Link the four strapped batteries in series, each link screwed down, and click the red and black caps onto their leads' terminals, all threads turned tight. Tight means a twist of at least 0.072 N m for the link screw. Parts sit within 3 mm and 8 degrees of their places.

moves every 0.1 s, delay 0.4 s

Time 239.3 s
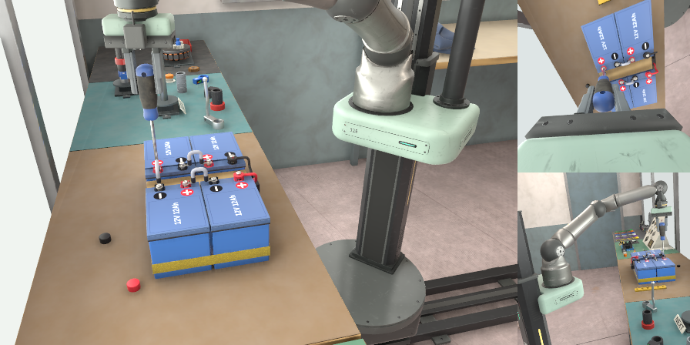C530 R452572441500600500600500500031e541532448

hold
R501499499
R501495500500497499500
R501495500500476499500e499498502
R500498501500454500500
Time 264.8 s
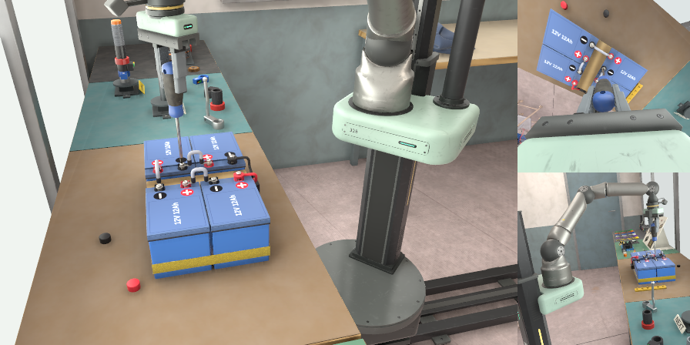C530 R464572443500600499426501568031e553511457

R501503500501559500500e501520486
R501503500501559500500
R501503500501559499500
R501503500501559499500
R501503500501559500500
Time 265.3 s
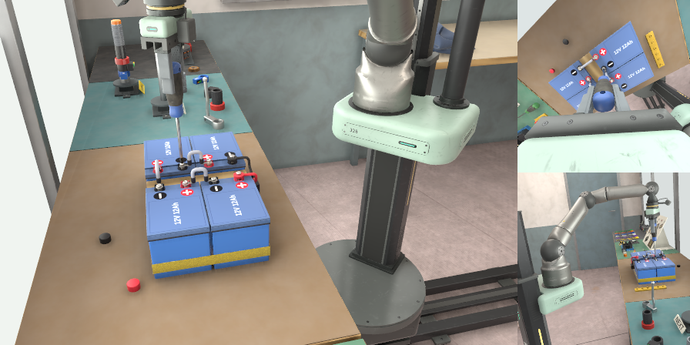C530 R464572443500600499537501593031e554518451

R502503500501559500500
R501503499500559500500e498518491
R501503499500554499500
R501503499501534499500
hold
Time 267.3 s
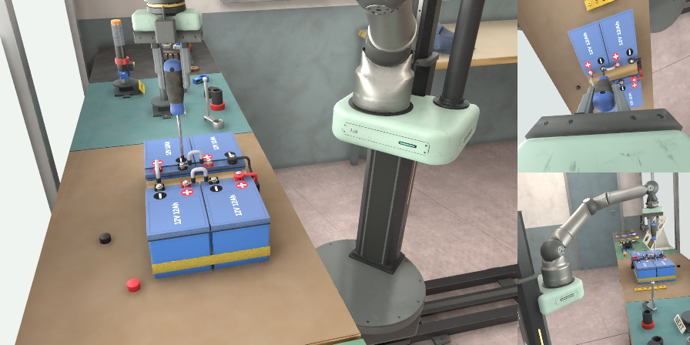C530 R464571443500600500599500514031e554526446

R499500499500443500500
R500499499500442500500
R500500499500442500500
R500500500500443500500
R500500500500443500500e499488512
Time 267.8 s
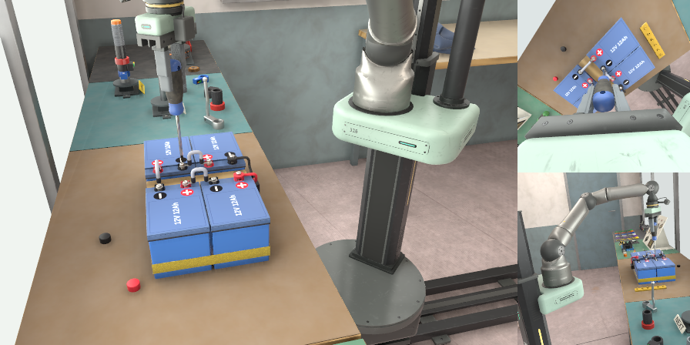C530 R464571443500600501532499595031e554518451

R501499499500443500500
R501499499500442499500
R500499500500442499500
R500500500499442500500
R501500499500443500500e497490512
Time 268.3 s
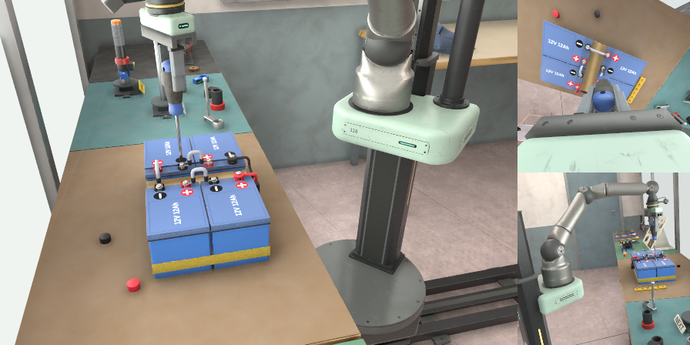C530 R464571443500600501430499571031e553510457

R501500500500443500500
R501500500500442500500
R501500501500446500500
R500503500500467500500
R500506500501493499500
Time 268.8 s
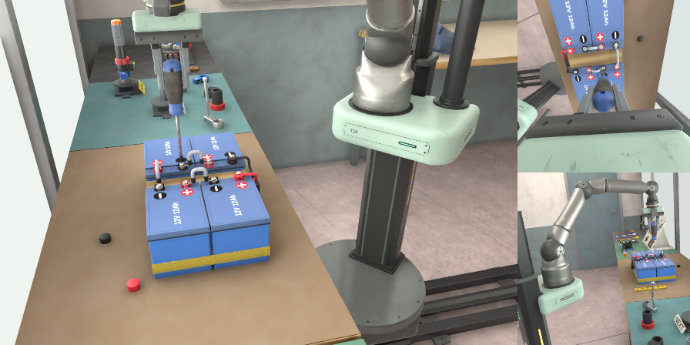C530 R464571443500600500402500480031e552503465

R500504500500523500500
R500503500500547500500
R499503499500557500500e505513482
R499503499501558500500
R499503500501559500500
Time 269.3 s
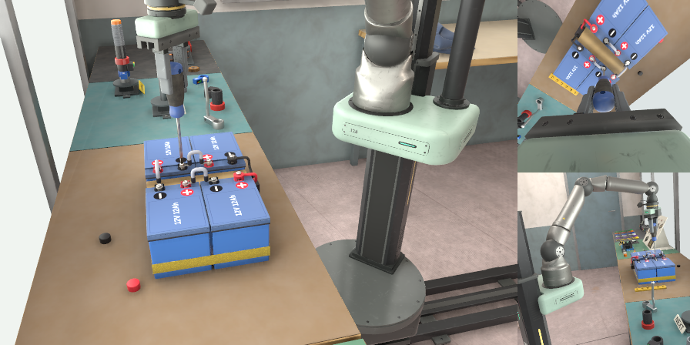C530 R464572443500600500450500414031e550500470

R499503501500559501500
R500503501501559501500
R500503500501559500500
R500503500501559500500
R500503501501559500500
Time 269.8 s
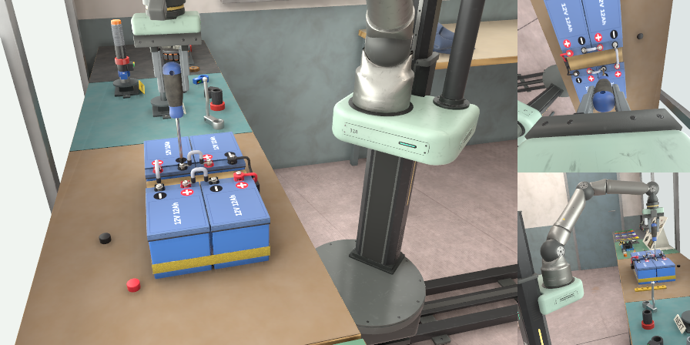C530 R464572442500600500401500486031e552506463

R500503501501558500500e503518483
R500503501501559500500
R501503500501559500500
R501503500501559500500
R501503500501559500500
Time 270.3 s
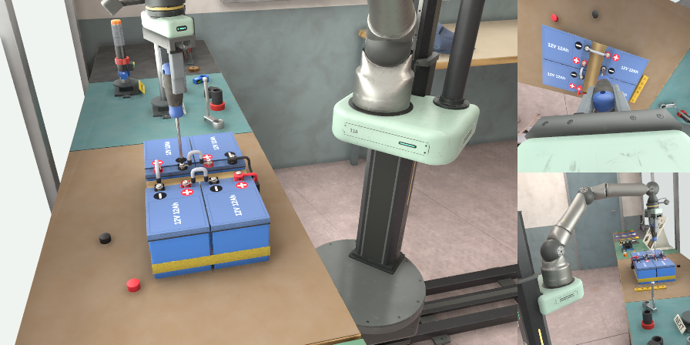C530 R464572443500600499443501582031e553512456

R501503500501558500500
R501503500501558500500e500519488
R501503500501559500500
R501503500501559499500
R501503500501559499500
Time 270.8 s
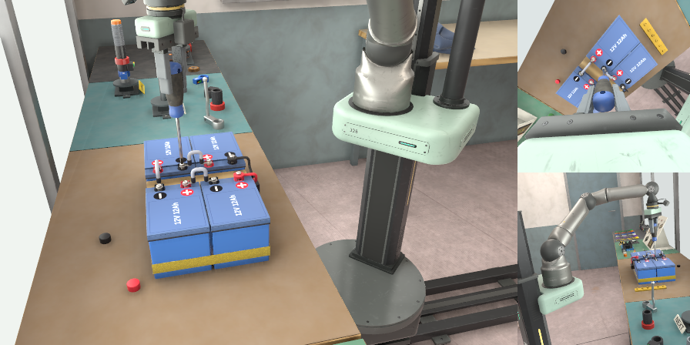C530 R464572443500600499557501582031e554520449

R502503499501559500500
R502503499501555500500e499517492
R501503499500534499500
R500503500500512499500
hold
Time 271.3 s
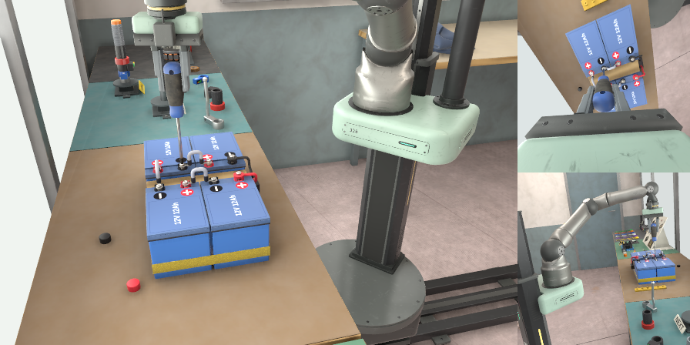C530 R464572443500600500599500486031e554528445

hold
R501499499
R501496499501497499500
R501495500500476499500
R500497501500454500500
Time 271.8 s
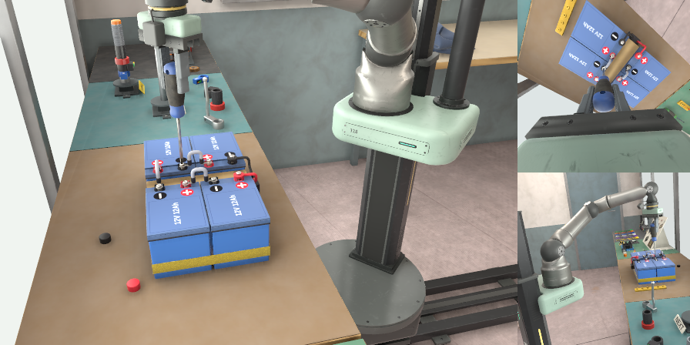C530 R464572443499600500579500439031e553532443

R499499501500445500500e502489505
R499500500500443500500
R499500500500442500500
R500499500500442500500
R499499500500442500500
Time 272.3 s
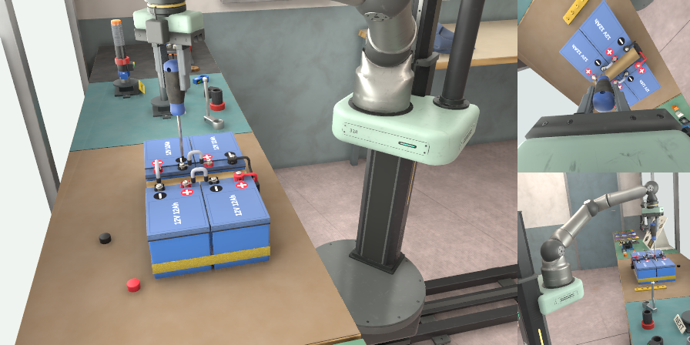C530 R464571443500600500596500470031e554529444

R499500500500443500500e500487508
R499500500500443500500
R499500499500442500500
R500499500500442500500
R500500499500443500500
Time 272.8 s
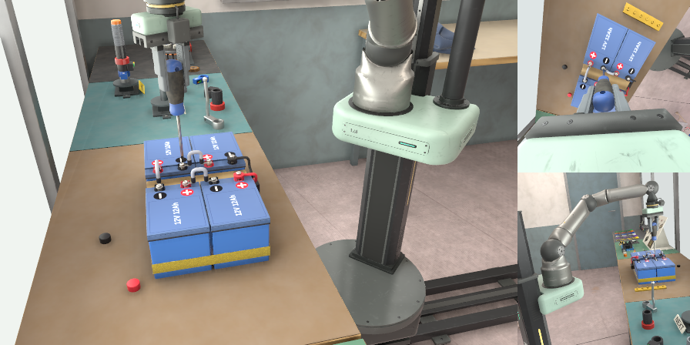C530 R464571443500600500569499572031e554521449

R500500499500443500500e499488511
R500499499500442500500
R501499500500442499500
R500500500500443499500
R500500499499443500500
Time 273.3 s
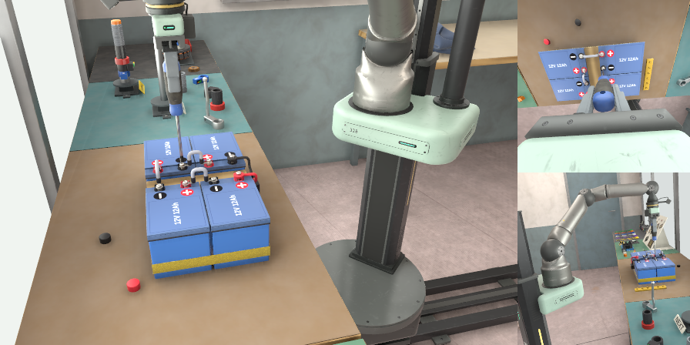C530 R464571443500600501467499594031e554513455

R501500499499442500500
R501499500500442500500e497491512
R500500500501442500500
R501500500500443500500
R501500501500447500500
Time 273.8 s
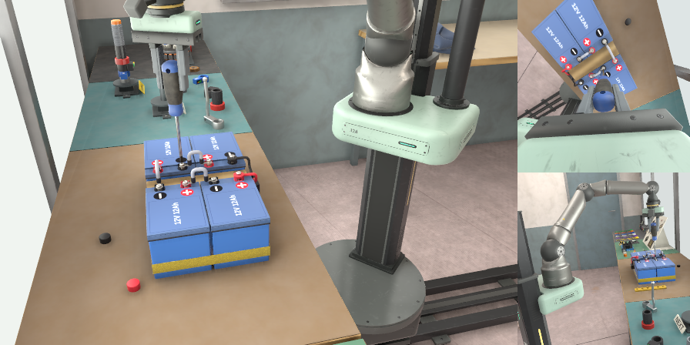C530 R464571442500600500401500513031e552506462

R500503500500467500500
R500506499500493499500
R500505500500523500500
R500503500500546500500
R499503499500556500500
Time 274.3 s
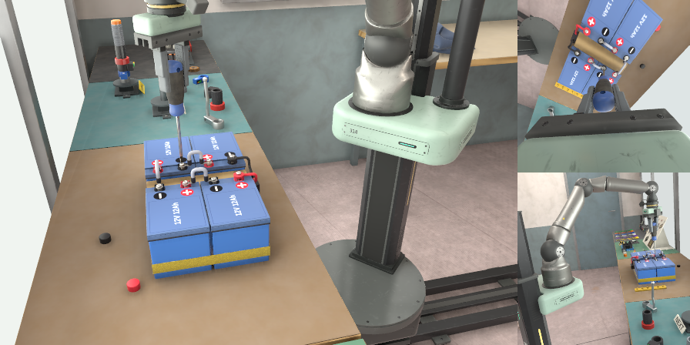C530 R464571443500600500434500424031e550500470

R499503500500559500500
R500503500500559500500e506514481
R500503500501559500500
R500503499501559500500
R500503500501559500500
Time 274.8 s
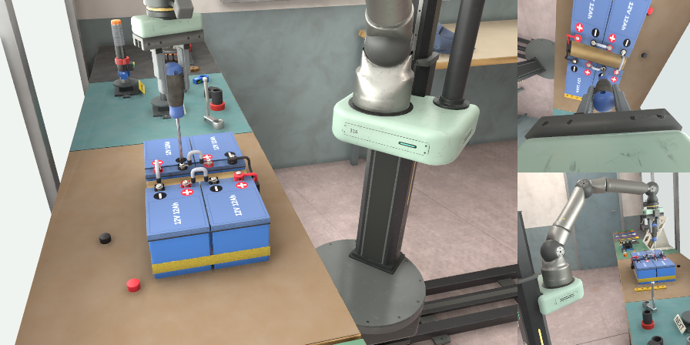C530 R464572443500600500411500454031e551503466

R500503501501559500500
R500503501501559500500
R500503501501558500500
R501503500501558500500
R501503500501559500500
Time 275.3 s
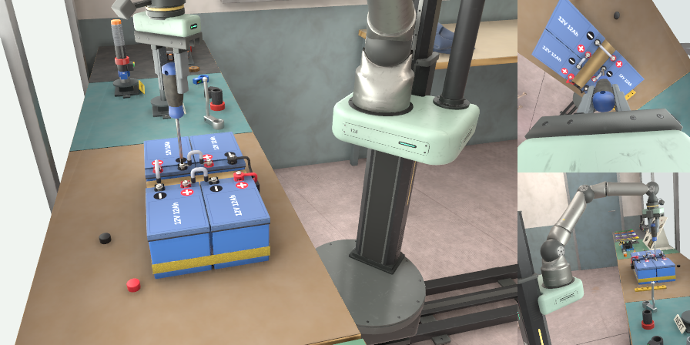C530 R464572443500600500419500559031e553510458

R501503500501559500500e502519485
R501503500501559500500
R501503500501559500500
R501503500501559500500
R501503500501559500500
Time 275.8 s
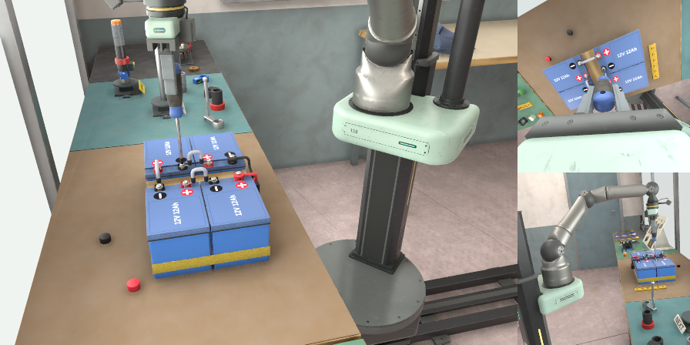C530 R464572443500600499516501599031e554517452

R501503500500559500500e499519490
R501503500500559500500
R501503499501559499500
R501503499501554499500
R501503499500534500500
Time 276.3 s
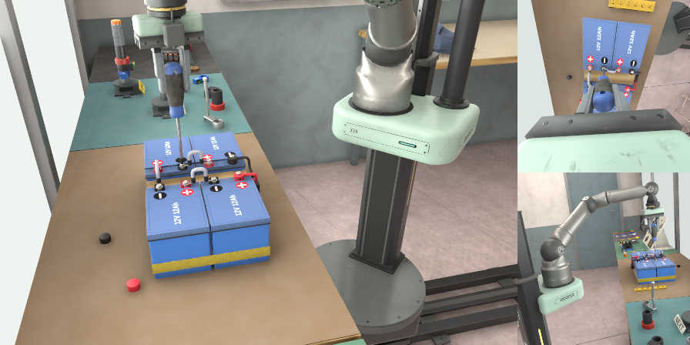C530 R464572443500600500596500529031e554525446

R501503500500513500500
hold
hold
R501499499
R501496499501496499500
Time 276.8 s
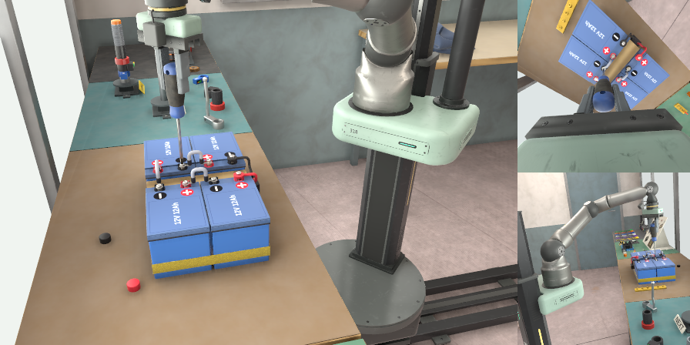C530 R464572443499600500580500440031e553532443

R500495500501476499500
R499497501500454500500e500491504
R499499501499445500500
R500500500500443500500
R499500501500443500500
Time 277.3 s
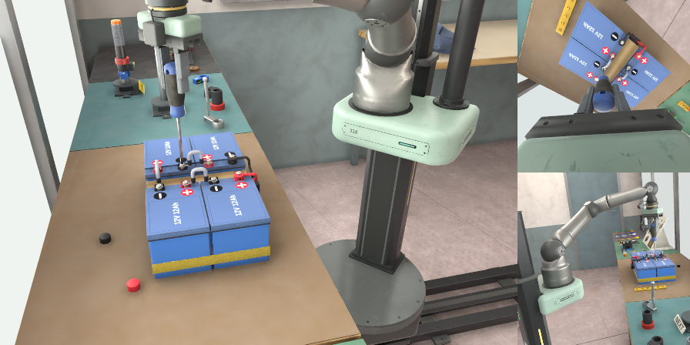C530 R465572443500600501580501440031e553531443

R500500500500442500500
R499499500500442500500e501488507
R499499500500442500500
R499500499500443500500
R499499500500443500500
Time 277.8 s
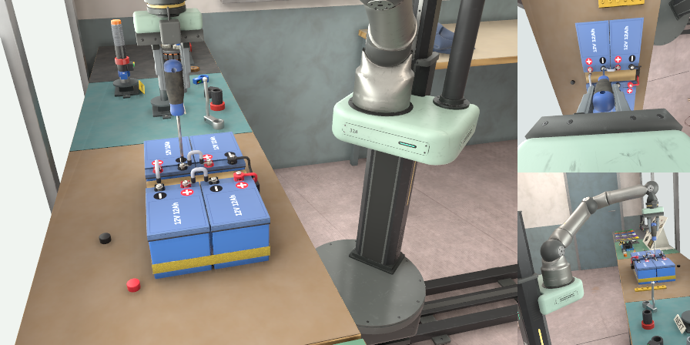C530 R464571443500600500594500535031e554525447

R500499499500442500500
R500500499500442500500
R500500500500443500500
R500500500500443500500e499488511
R500500499500442500500
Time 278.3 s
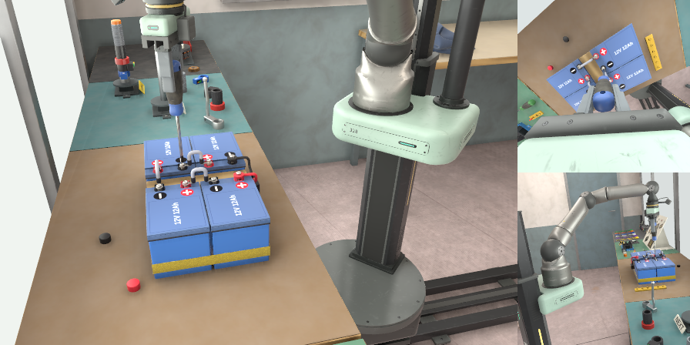C530 R464571443500600500511500599031e554517452

R500500499500442500500
R501499500500443500500
R501499500500443499500
R501500499500442499500
R500500500500442500500
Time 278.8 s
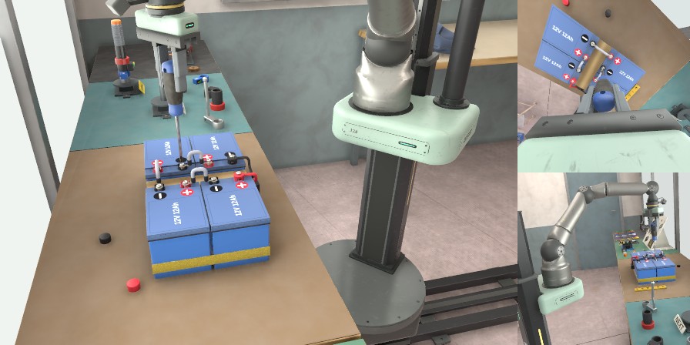C530 R464571443500600501416499554031e553509458

R501499500500443500500e497491512
R501500500500447500500
R500504500500467500500
R500506501500489500500
R500505500
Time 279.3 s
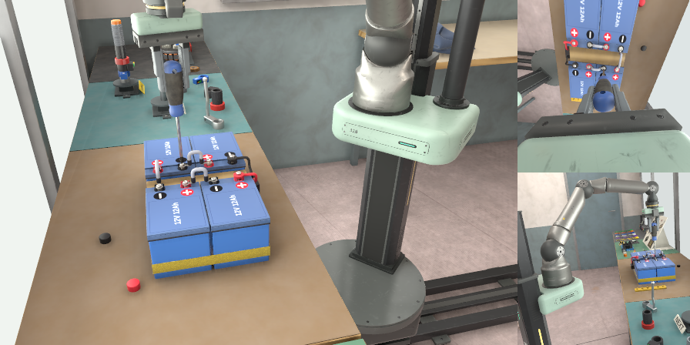C530 R464571442500600500414500449031e551502467

R500503500500500500500
hold
hold
R500503500500525500500
R499503500500550500500
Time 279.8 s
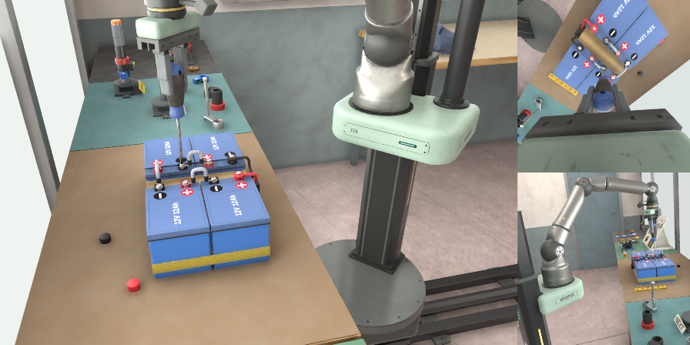C530 R464572443500600500451500413031e550500470

R499503499500558500500
R499503500500559500500
R500503500501559500500e506514482
R500503500501559500500
R500503500501558500500
R500503500501559500500
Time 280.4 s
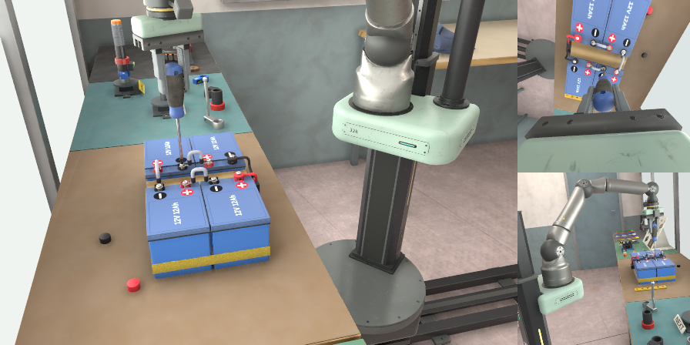C530 R464572443500600500411500455031e551503466

R500503500501559500500
R500503501501559500500e504518483
R500503501501559500500
R501503500501559500500
R501503500501558500500
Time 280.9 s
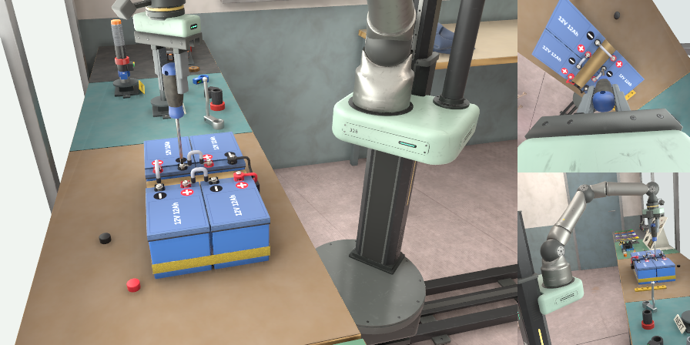C530 R464572443500600499419501559031e553509458

R501503500501559500500
R501503500501560500500
R501503500501560500500
R501503500501560500500e499520488
R501503500500557500500
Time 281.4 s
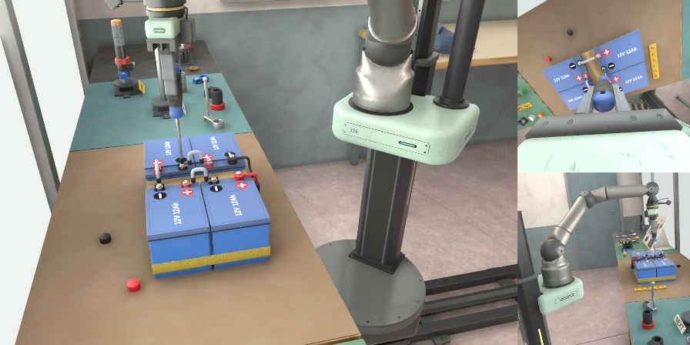C530 R464572443500600499516501599031e554517451

R500500500500495500500
hold
hold
hold
hold
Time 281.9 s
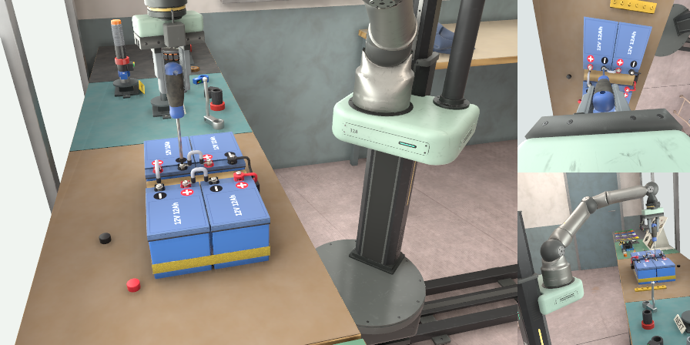C530 R464572443499600500594501533031e554525446

R501501500500518500500
R501502500500533499500
R501503500500524499500
R501503500500510499500
hold
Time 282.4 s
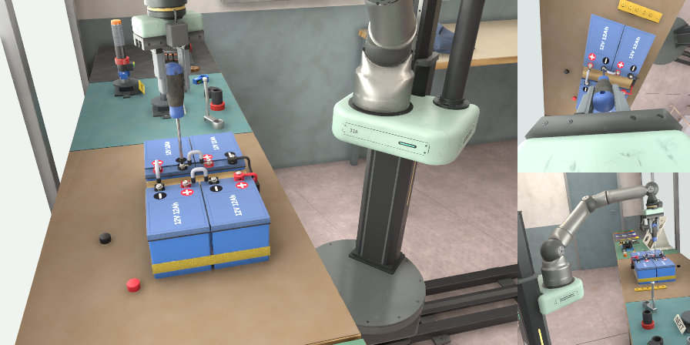C530 R464572443500600500584500555031e554523447

hold
R500499500
R500495500
R501489500
R501482501500501500500
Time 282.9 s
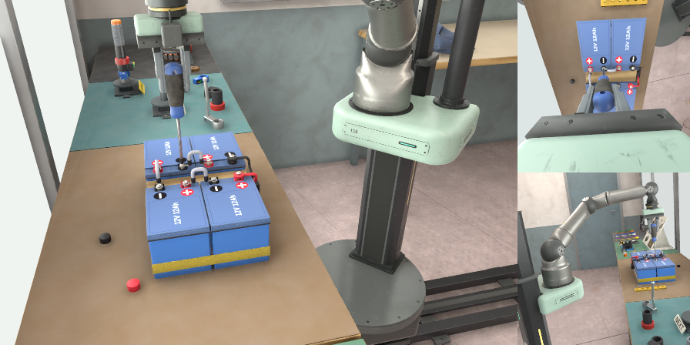C530 R464572443499600500596501527031e554525446

R502472501500490500500
R503477501500476500500
R504488500500462500500
R506495501500452500500
R506500501500448500500e507487507
